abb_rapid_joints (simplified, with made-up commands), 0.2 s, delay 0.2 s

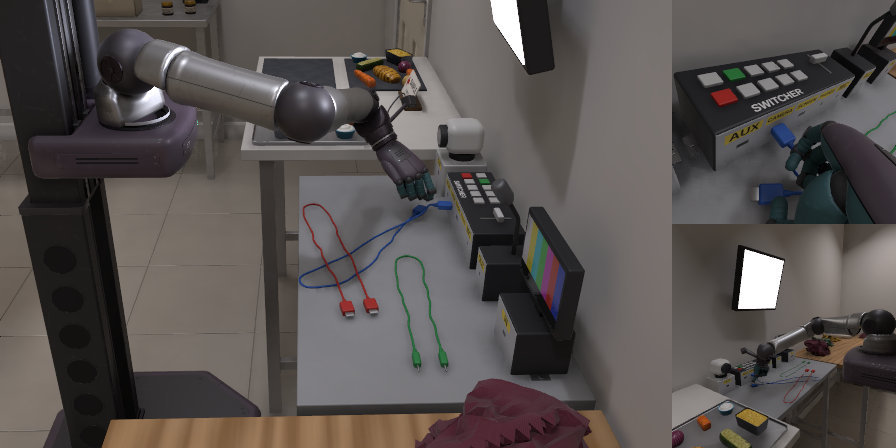R joints 27 97 74 94 43 -89 -39, 618 103 839, 28 16 -95, 51 -86 1, 17, tips 17 25 106, 17 69 108, 6 44 74, -10 40 66, -22 39 59. Torso joints 748. Base. Camera 371 -1280 1518, 4 88 -47, 100 -4 1
MoveAbsJ [26.6,96.5,74.0,94.2,42.8,-88.7,-38.8], v10, fine, tool0;
g_MoveTo 16.6;
Set_thumb [17.2,24.8,106.4];
Set_index [17.2,69.1,107.6];
Set_middle [6.1,43.8,74.3];
Set_ring [-9.9,40.4,65.9];
Set_little [-21.5,39.2,59.3];
Set_torso [747.5];
Set_base [0.0,0.0,0.0];

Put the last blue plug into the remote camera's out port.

MoveAbsJ [20.6,93.9,72.7,85.4,52.6,-88.4,-58.5], v200, fine, tool0;
g_MoveTo 16.9;
Set_thumb [17.2,24.6,106.3];
Set_index [17.1,69.2,107.6];
Set_middle [6.1,43.8,74.4];
Set_ring [-10.1,40.6,65.2];
Set_little [-21.3,39.2,59.3];
Set_base [0.0,0.1,0.0];
